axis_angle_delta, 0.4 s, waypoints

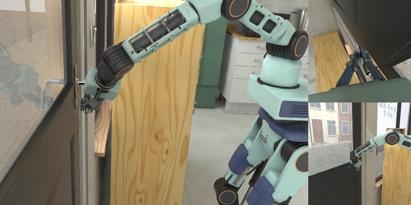R 711 92 959, 36 -60 -72, 93 19 30, 14. Camera 580 1059 1355, -9 -93 -36, -100 6 7

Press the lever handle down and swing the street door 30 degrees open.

position: -15.3 3.6 0.7; rotation: 0.61 -0.01 -0.79 14.1; gripper: 0.0
